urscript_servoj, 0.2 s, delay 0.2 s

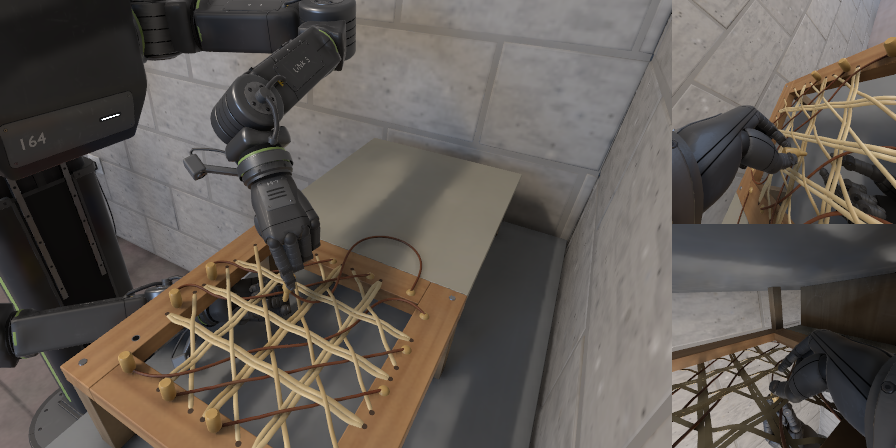R joints 4 14 -50 95 -114 -40 -9, 487 -21 865, 73 -27 62, 53 80 -28, 7, tips 13 25 104, 13 54 105, 5 37 62, -8 34 55, -18 32 50. L joints 94 28 -102 114 45 -57 62, 510 -19 934, 19 1 -98, -77 62 -15, 2, tips 13 -30 105, 13 -50 106, 6 -38 53, -8 -34 48, -18 -34 44. Torso joints 678. Base. Camera 731 -315 1261, -39 73 -56, 87 49 3
servoj([0.0642, 0.2400, -0.8729, 1.6631, -1.9885, -0.6959, -0.1535]) # right
rq_move(232) # right
set_thumb([0.013, 0.025, 0.104]) # right
set_index([0.013, 0.054, 0.105]) # right
set_middle([0.005, 0.037, 0.062]) # right
set_ring([-0.008, 0.034, 0.055]) # right
set_little([-0.018, 0.032, 0.050]) # right
servoj([1.6430, 0.4962, -1.7878, 1.9854, 0.7847, -0.9948, 1.0769]) # left
rq_move(249) # left
set_thumb([0.013, -0.030, 0.105]) # left
set_index([0.013, -0.050, 0.106]) # left
set_middle([0.006, -0.038, 0.053]) # left
set_ring([-0.008, -0.034, 0.048]) # left
set_little([-0.018, -0.034, 0.044]) # left
set_torso([0.678])
set_base([0.000, 0.000, 0.0000])

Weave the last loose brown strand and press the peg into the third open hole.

servoj([0.0661, 0.2420, -0.8746, 1.6641, -1.9918, -0.6991, -0.1489]) # right
rq_move(233) # right
set_index([0.013, 0.053, 0.105]) # right
set_middle([0.005, 0.036, 0.062]) # right
servoj([1.5876, 0.4625, -1.8258, 1.9698, 0.6868, -0.9908, 1.1434]) # left
rq_move(254) # left
set_thumb([0.014, -0.040, 0.102]) # left
set_index([0.015, -0.040, 0.103]) # left
set_middle([0.006, -0.037, 0.053]) # left
